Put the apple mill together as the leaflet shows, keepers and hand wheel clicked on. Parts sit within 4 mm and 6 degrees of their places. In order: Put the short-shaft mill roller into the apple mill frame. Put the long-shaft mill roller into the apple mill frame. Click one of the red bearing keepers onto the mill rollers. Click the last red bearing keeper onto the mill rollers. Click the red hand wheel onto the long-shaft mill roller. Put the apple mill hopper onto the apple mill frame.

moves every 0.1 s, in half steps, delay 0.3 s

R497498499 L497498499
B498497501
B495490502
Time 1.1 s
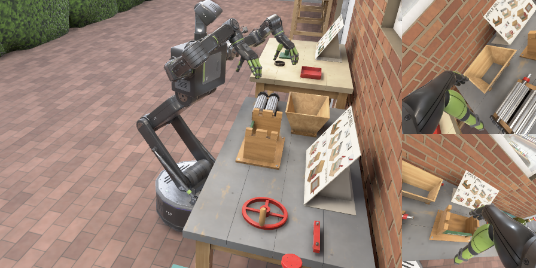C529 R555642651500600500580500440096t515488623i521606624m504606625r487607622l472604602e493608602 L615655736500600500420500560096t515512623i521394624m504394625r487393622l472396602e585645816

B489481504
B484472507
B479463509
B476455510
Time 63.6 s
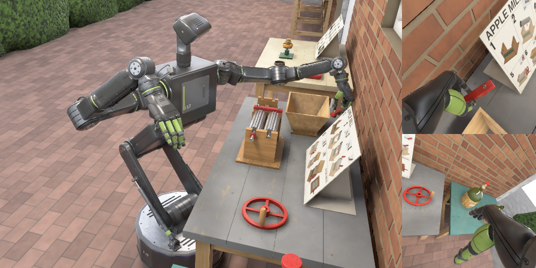C529 R476637489500600500570500429096t515488623i521606624m504606625r487607622l472604602e401637520 L661682638471595504431476568006t515467624i515438625m507456565r490459557l479459552e598658685

L409462458492530501500r499499499
L404470457492530501500
L403476458494528500500
L403480458494528500500
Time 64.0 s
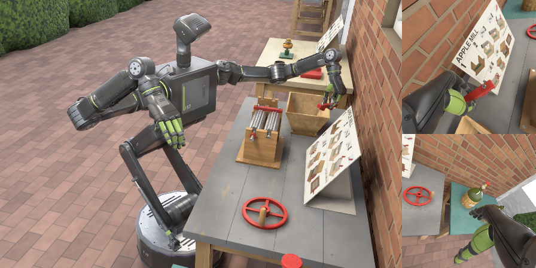C529 R476637489500600500570500429096t515488623i521606624m504606625r487607622l472604602e401637520 L643671629471596505449480584006t515467624i515438625m507455563r490458556l478458551e596658689

L403484458495530497500
L401490458496530495500
L399492459496528495500
L400496456496528495500
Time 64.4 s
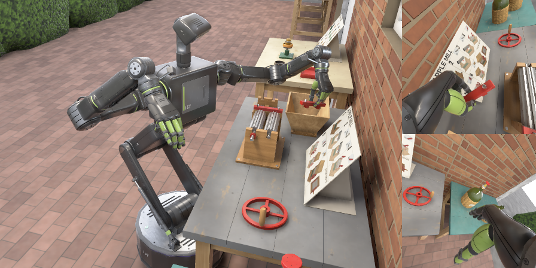C529 R476637489500600500570500429096t515488623i521606624m504606625r487607622l472604602e401637520 L622666620474596507469485594006t515467624i515438625m507455563r490458556l478458551e596660690

L400500456498528492500
L400502456499528492500
L400506456501530491500
L402512456505530488500e513502441
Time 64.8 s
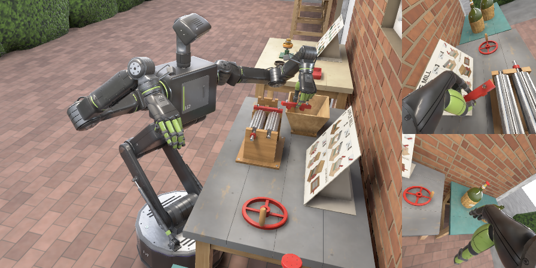C529 R476637489500600500570500429096t515488623i521606624m504606625r487607622l472604602e401637520 L601665610482598510490488599006t515467624i515438625m507455563r490458556l478458551e597663685

L406518456504528486500e512486444
L418526461505526488500e508492445
L433532469507522489500
L456538480506518492500
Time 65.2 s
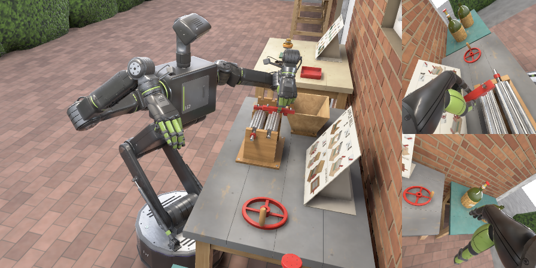C529 R476637489500600500570500429096t515488623i521606624m504606625r487607622l472604602e401637520 L579667600494599515511486598006t515467624i515438625m507455563r490458556l478458551e600662673

L478538490504514492500
L491528499
L499516503
L501508504
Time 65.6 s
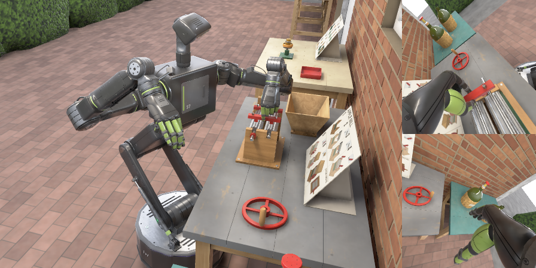C529 R476638489500600500570500429096t515488623i521606624m504606625r487607622l472604602e401637520 L567675594504598520525480595006t515467624i515438625m507455563r490458556l478458551e600664663

hold
L501500502
hold
hold
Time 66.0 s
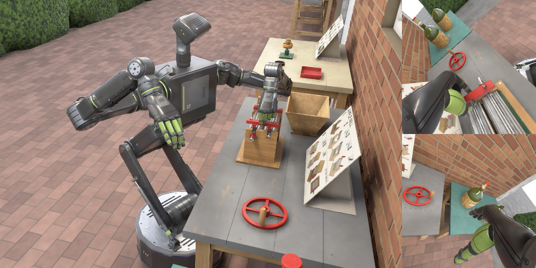C529 R476637489500600500570500429096t515488623i521606624m504606625r487607622l472604602e401637520 L566679594506598520526479594006t515467624i515438625m507455563r490458556l478458551e599666664

hold
hold
hold
L501498504
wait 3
L503508503496502501500
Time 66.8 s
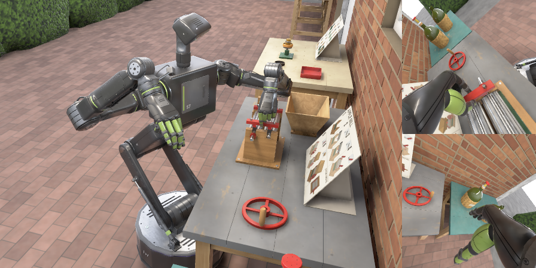C529 R476637489500600500570500429096t515488623i521606624m504606625r487607622l472604602e401637520 L567679594506598520526479594006t515467624i515438625m507455563r490458556l478458551e599666665

L508514504494502502500
L506516505
L501514502498500501500
L501510502
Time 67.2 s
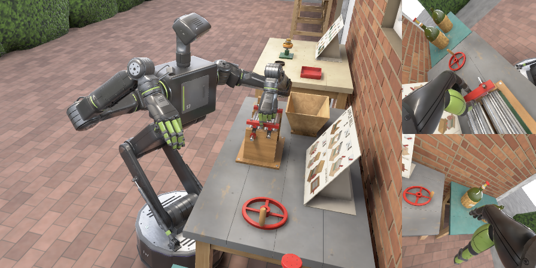C529 R476637489500600500570500429096t515488623i521606624m504606625r487607622l472604602e401637520 L567681594505598518527481594006t515467624i515438625m507455563r490458556l478458551e599667667

L499506503
L497506503
L495506504
L495508504
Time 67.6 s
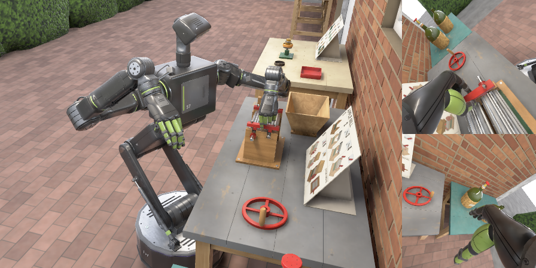C529 R475637489500600500570500429096t515488623i521606624m504606625r487607622l472604602e401637520 L567682594505598517527483595006t515468624i515438625m507455563r490458556l478458551e599668668

L493508504
L493508504
L493508504
L493502504
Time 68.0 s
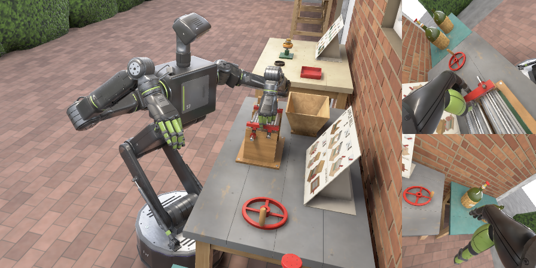C529 R476637489500600500570500429096t515488623i521606624m504606625r487607622l472604602e401637520 L567683595505598517527483595006t515468624i515438625m507455563r490458556l478458551e599668669

L491500505
L495502504
L497504503
hold
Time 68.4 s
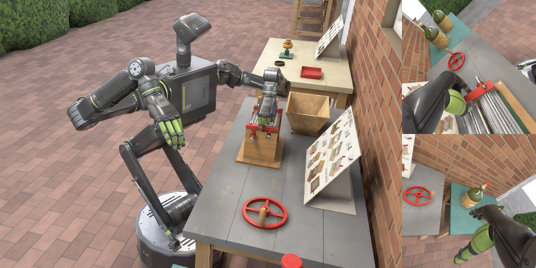C529 R476637489500600500570500429096t515488623i521606624m504606625r487607622l472604602e401637520 L566684595505598517527482595006t514467624i515438625m507455563r490458556l478458551e598669669

hold
hold
L499500503t504472488i505528487r500499500
L501502502t505465483i507535482
Lt505464482i507535481
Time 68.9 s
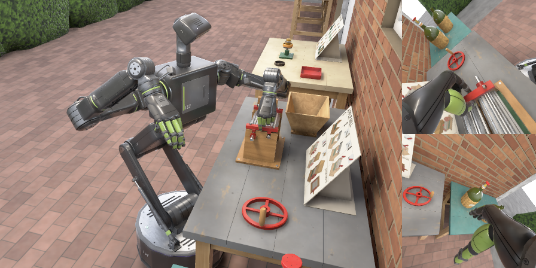C529 R476637489500600500570500429096t515488623i521606624m504606625r487607622l472604602e401637520 L566685595505598517527482595006t514467624i515438625m507455563r490458556l478458551e598669669

Lt505465483i507536481
hold
hold
L499500503
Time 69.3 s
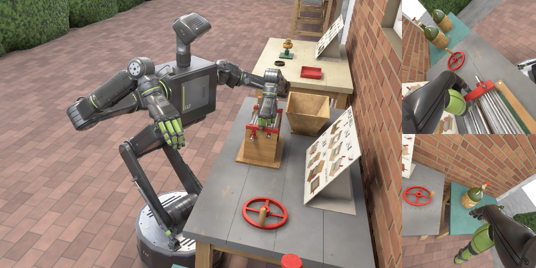C529 R476637489500600500570500429096t515488623i521606624m504606625r487607622l472604602e401637520 L566685594505598517527482595005t515466624i515438625m507455563r490457556l478458551e598669669

L499504503
L499508504499500503500
L501512504497500503500
L501516504
L499520504
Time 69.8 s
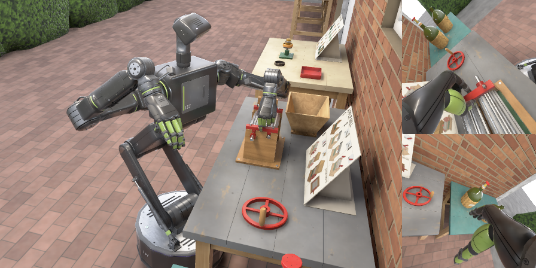C529 R476637489500600500570500429096t515488623i521606624m504606625r487607622l472604602e401637520 L566685594505598517527482595005t515467624i515438625m507455563r490457556l478458551e598670669

L501524502
L501528502
L499532504t505463482i507534482
L500534506
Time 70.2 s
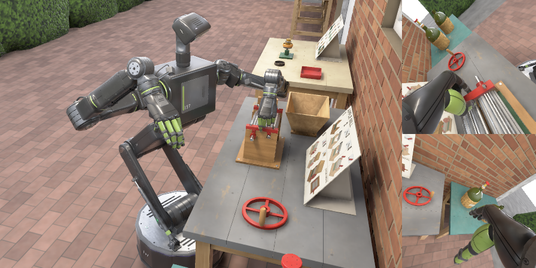C529 R475637489500600500570500429096t515488623i521606624m504606625r487607622l472604602e401637520 L566686594504599514527485595005t515467624i515439625m507455563r490457556l478458551e598670671

L503498501500500500500
hold
hold
hold
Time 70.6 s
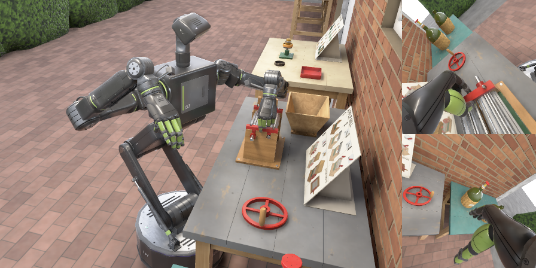C529 R475637489500600500570500429096t515488623i521606624m504606625r487607622l472604602e401637520 L566687594504599514527486595006t515469624i516441624m507455563r490457556l478458551e598670671

hold
hold
L503496501
L503490501
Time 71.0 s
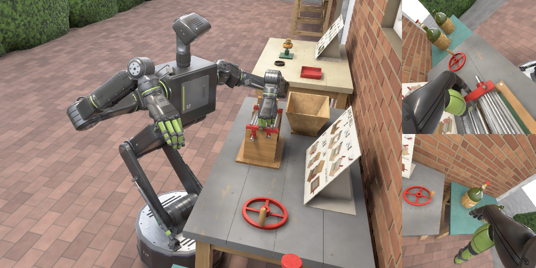C529 R475637489500600500570500429096t515488623i521606624m504606625r487607622l472604602e401637520 L567686594504599513527486595006t515469624i516441624m507455563r490457556l478458551e598671671

hold
hold
hold
L501494502t502479493i503518493
L501496502t500501500i500501500
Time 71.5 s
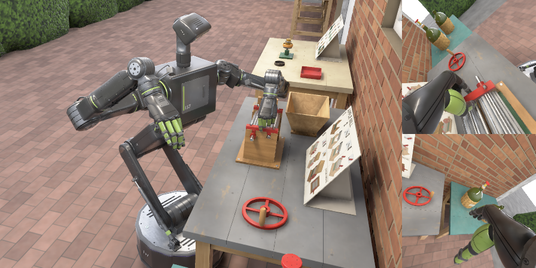C529 R476637489500600500570500429096t515488623i521606624m504606625r487607622l472604602e401637520 L567686594504599514527486595006t515469624i516440624m507455563r490457556l478458551e598670671

Lt500502500i500498500
Lt500504500i500496500
Lt500509499i500491500m500500502r500501502l500501501
L501500502i500490501m500503504r500500504l500501503
Lt500504500i500494501m500502507r500501504l500501503
Lm499501507r500502507l501501506
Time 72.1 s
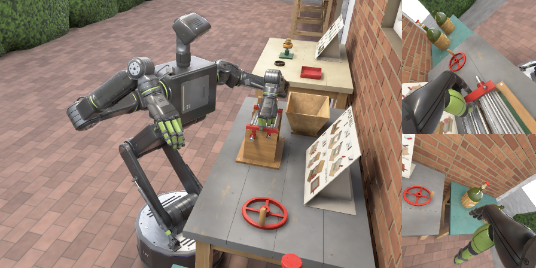C529 R476637489500600500570500429096t515488623i521606624m504606625r487607622l472604602e401637520 L567686594504599514527486595012t515472625i516437624m507455563r490457556l478458551e598670671

Lt500498500m499500506
Lm500499504l501501504
Li499500500m500500502r500500502
Lm500499502
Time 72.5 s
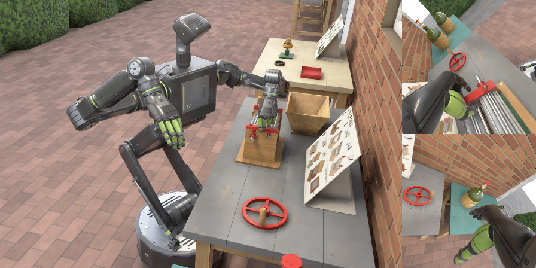C529 R476637489500600500570500429096t515488623i521606624m504606625r487607622l472604602e401637520 L567686594504599514527486595020t515478624i516429625m506457570r490459563l478460556e598670671

Lr500500501l500500501
hold
R512506505498502501500t500511501i500489501m500488500r500488500l500491504 L499484503
R534518508497504503500 L499454503500498500500
R559530513496504508500t500513501i500487500m500488500r500489500 L506430506498490501500
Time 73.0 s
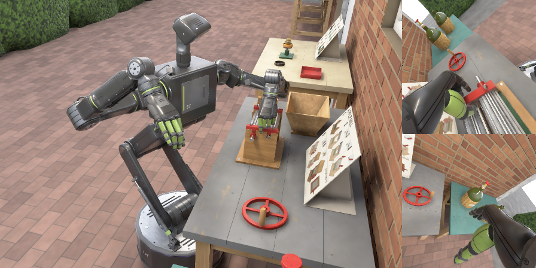C529 R476637489500600500570500429096t515488623i521606624m504606625r487607622l472604602e401637520 L567686594504599514527486595020t515477624i515429625m506456574r490460566l479461559e598670671

R576540514494506508500t500512500i500489500m500488500r500489500l501493503 L519416513496478499500
R585548517494508508500t500506501i500498501m500498500r500494500 L535416525496468499500
R586550519492508509500t501522499i500490500m500494499r500493500l500493503 L548422537496464499500
R588552518492508509500t500505500i500498500m500499500l500495501 L559430546496464499500e500446559
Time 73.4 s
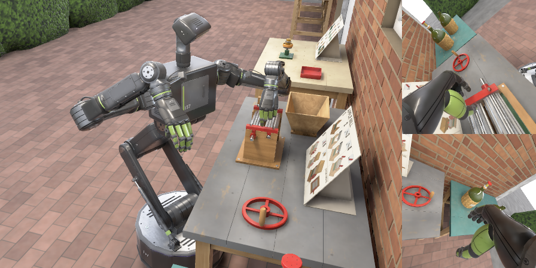C529 R487644491496600497568501426073t515503625i521590625m504591625r488592622l472595607e408635516 L568672595503599513519487597020t515477624i515429625m506456574r490460566l479461560e600664668

R587552516492508509500t501521497i500488499m500492499r500497500 L564436551496464499500e494446567
R585552517493508511500t499493500i500501500m500497501 L567442552496466499500e491466557
R583552518493508511500m500498500 L566446550495466497500
R583554518490510509500i500504500e598492490 L563452547495468497500
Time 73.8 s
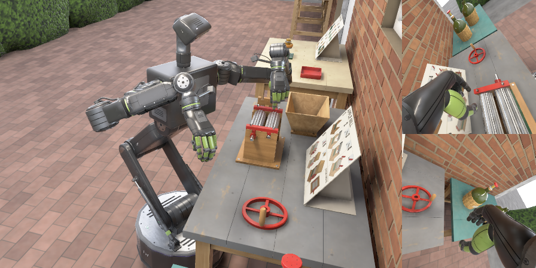C529 R506656494488599493563502422053t516517624i521583626m504586625r488586622l473587609e424633510 L581657604501600510491490599020t515477624i515429625m506456574r490460566l479461560e600652679

R583556518490510509500t500495500 L556460543496470499500e489478543
R581556518493508511500 L548470537497474499500e484478536
R579558519493508511500 L537478530497480499500e490486526
R579558519491510511500 L526484521499486498500
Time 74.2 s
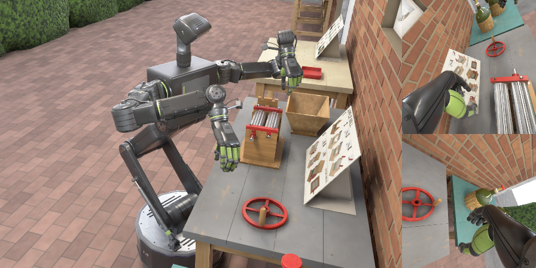C529 R525668497479597488557502418059t515510625i521584626m504584625r488585622l472587609e446631508 L595646614499600506467494594020t515477624i515429625m506456574r490460566l479461560e597648689

R579560519491510511500 L516490512499492498500
R577562517491508511500 L506494506499496498500
R575564518491508511500
R571564519492510513500
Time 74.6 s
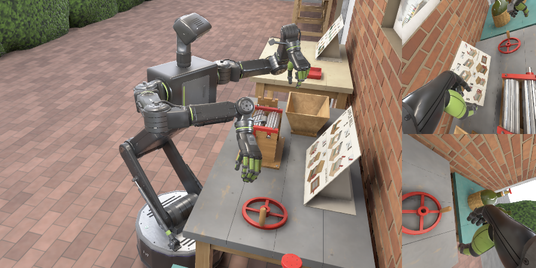C529 R543682501468594484550502413060t515510625i521584626m504584625r488585622l472587609e471635512 L602643619499600505456495590020t515477624i515429625m506456574r490460566l479461560e596646693

R569568518492510513500
R560568517491508511500
R549566514491508511500
R530558507492506509500
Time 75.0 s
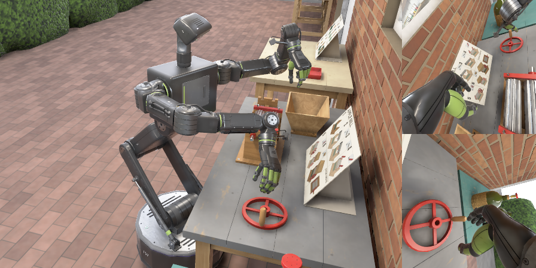C529 R560697506457589482543502410060t515510625i521584626m504584625r488585622l472587609e494642524 L603643619500600505455496589020t515477624i515429625m506456574r490460566l479461560e595646693

R511548501495504506500e528550535
R497536497e511544513
R493524498498500501500e502528506
R493510498e501516502
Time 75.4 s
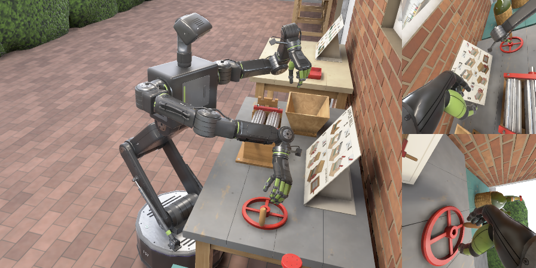C529 R567710508450584480538500408060t515510625i521584626m504584625r488585622l472587609e506653536 L603643619500600505456496589020t515477624i515429625m506456574r490460566l479461560e596646693

Re498512501
R497500499
hold
L497498499
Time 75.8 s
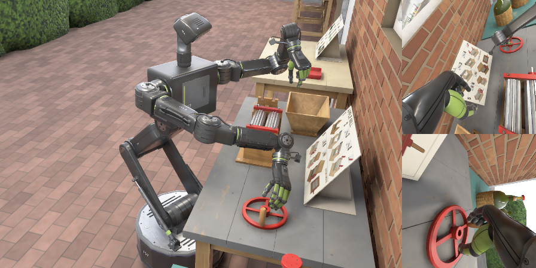C529 R566714507449584479538500408060t515510625i521584626m504584625r488585622l472587609e505657536 L603643619500600505456496589020t515477624i515429625m506456574r490460566l479461560e595645693

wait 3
R496496501
R494494502 L496496499
L493494498
hold
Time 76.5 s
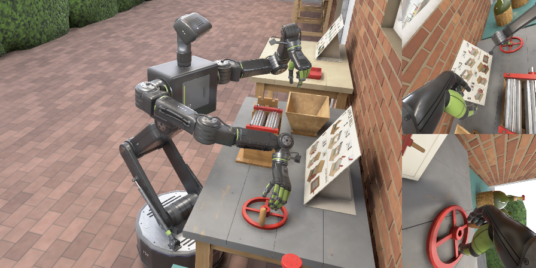C529 R566714507449584479538500408060t515510625i521584626m504584625r488585622l472587609e505657536 L603643619500600505456496589020t515477624i515429625m506456574r490460566l479461560e595645693

hold
L498498501
R498500501t500505500i500496500m500495500r500495500l500494500
R496510499
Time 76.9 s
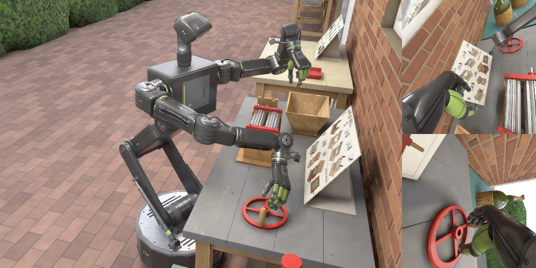C529 R566713507449584479538500408060t515510625i521584626m504584625r488585622l472587609e505657536 L602643619500600505456496589020t515477624i515429625m506456574r490460566l479461560e596645693

R493522498i500495500m500495500r500495500l500495500
R492528496500502500500t500504500i500495500m500495500r500495500l500495500
R492528496t500504500i500495500m500495500r500495500l500494500
R491526499t500504500i500495500m500495500r500495500
R491524499t500504500i500495500m500495500r500495500l500495500
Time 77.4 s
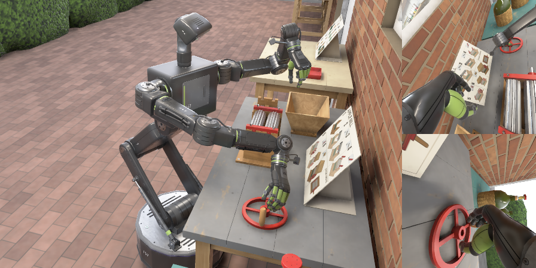C529 R565718507449584479538500407049t515515625i521579626m504578625r488579622l472580609e505660536 L602643619500600505456496589020t515477624i515429625m506456574r490460566l479461560e596645693

R491518497t500504500i500494500m500495500r500495500l500495500
R493512498t500505500i500494500m500495500r500495500l500495500
R496506499t500505500i500494500m500495500r500495500l500495500
Rt500505500i500494500m500495500r500495500l500495500
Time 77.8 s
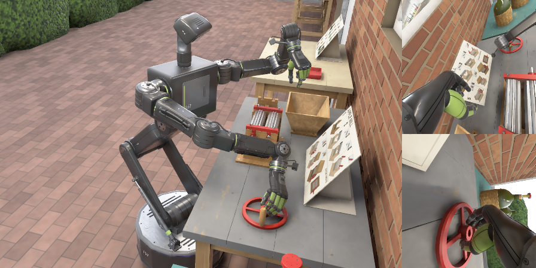C529 R564723506449584479537500407038t515519625i521572626m504572625r488573622l472573609e504662536 L602643619500600505456496589020t515477624i515429625m506456574r490460566l479461560e596645693

R496500501t501507499i500496499m500499500r500494500
Rt503525493i500487496m500494498
Rt505541483i499479492m500490496
Rt506545479i499475491m500487495
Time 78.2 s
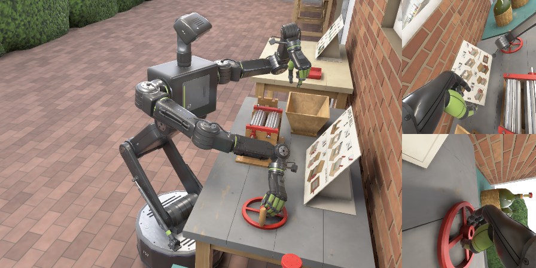C529 R564724506449584479537500407032t515522625i521568626m504569626r488566622l472567609e504663536 L602643619500600505456496589020t515477624i515429625m506456574r490460566l479461560e596645693

R497496499t506545478i499473490m501484494r500499500l500498500
R497476497503500497500t506544479r500498500l500497500
R494450495506502494500t505541480i499474490
R489422493513504489500t505541481i498473490
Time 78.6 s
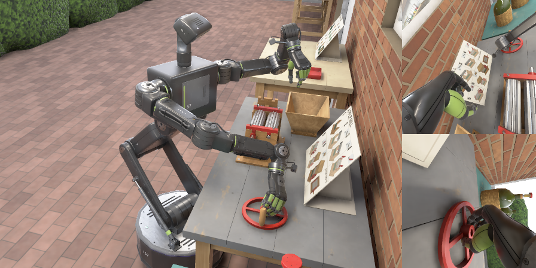C529 R564724506449584479538500407028t515526624i521568626m504569625r488564622l472566609e504663536 L602643619500600505456496589020t515477624i515429625m506456574r490460566l479461560e596645693

R481404492521506487500t505542479i498472489
R470398486524506484500e450458449
R463402482526506481500e439464448
R457404478526506483500
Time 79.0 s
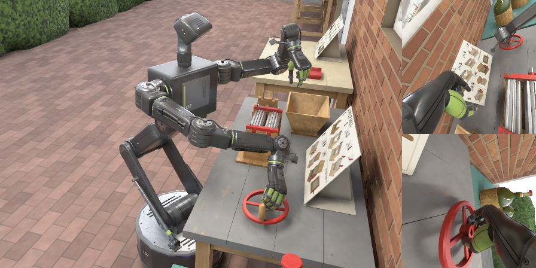C529 R562710505455589489535507407028t515527624i521568626m504570626r488562622l472563609e498654528 L603643619500600505456496589020t515477624i515429625m506456574r490460566l479461560e596645693

R455406477526506483500
R455406477526508483500
R452408475526508483500
R455410477526506483500
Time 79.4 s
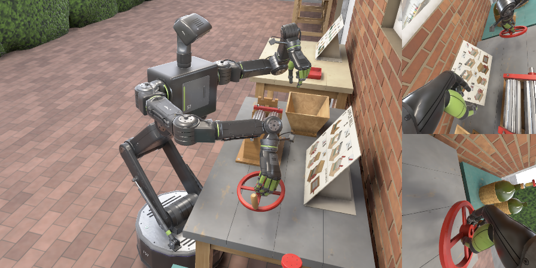C529 R554691502468594509533520408028t515527624i522568626m505570626r488562622l472563609e484646517 L602643619500600505456496590020t515477624i515429625m506456574r490460566l479461560e596646693

R457412476524506484500
R462422479522506484500e461464489
R465432482521504487500e464466493
R470442486515504489500
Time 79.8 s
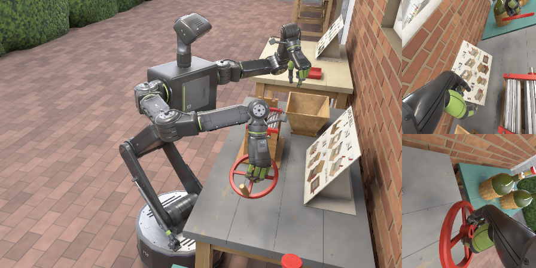C529 R545671497481594529532534412028t515527624i522568626m505570626r488562622l472563609e472640512 L602643619500600505456496589020t515477624i515429625m506456574r490460566l479461560e596646693

R478454490512504492500t506542480m500482493
R486470494509502495500
R490480495505502496500
R495488497
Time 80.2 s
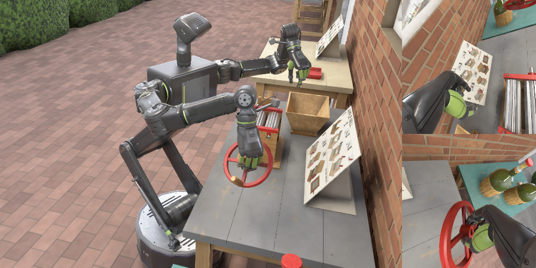C529 R539659494490590542533543416028t515527624i522568626m504570626r488562622l472563609e466634510 L602643619500600505456496589020t515477624i515429625m506456574r490460566l479461560e595645693

hold
hold
hold
R496496501
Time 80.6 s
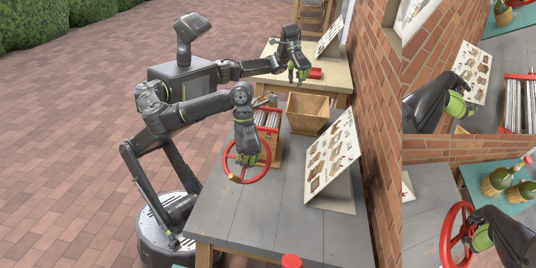C529 R538657494492589544533544417028t515527624i522568626m504570626r488562622l472563609e465633510 L602643619500600505456496589020t515477624i515429625m506456574r490460566l479461560e595645693

hold
B495503507
B486508519
B476514533
B466519546
B458523557
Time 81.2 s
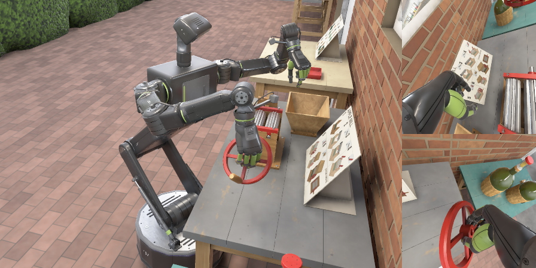C529 R541658497491589544535545418028t515527624i522568626m504570626r488562622l472563609e467634513 L602643623500600506453495588020t515477624i515429625m506456574r490460566l479461560e593645699

B452526565
B449528570
Rt507542480m501482492 B447528571
B448527570
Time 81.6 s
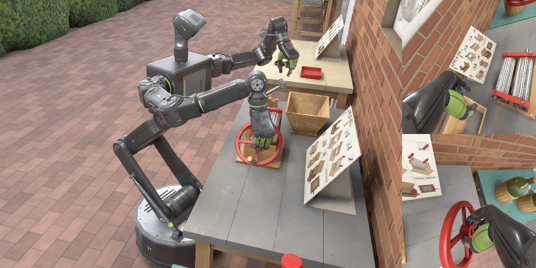C529 R556657531484589542549544425028t515527624i522568626m504570626r488562622l472563609e481633532 L595643666499600505439496579020t515477624i515429625m506456574r490460566l479461560e574645738

L496498495500500500500 B452525566
B458523558
B465520548
L501498496 B474515536
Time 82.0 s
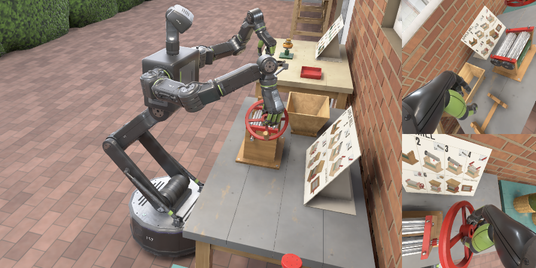C529 R567657575475589537564544437028t516527624i522568626m505570626r488562622l472563609e494634560 L576643715498600504424496564020t515477624i515429625m506456574r490460566l479461560e541645780

B484509523
hold
hold
hold
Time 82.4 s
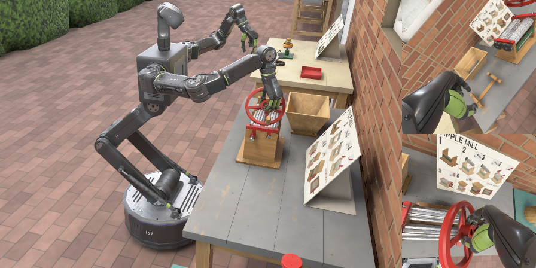C529 R569657599471590534571544444028t516527624i522568626m505570626r488562622l472563609e498634576 L562643739498600503417496555020t515477624i515429625m506456574r490460566l479461560e520645799

hold
hold
hold
hold
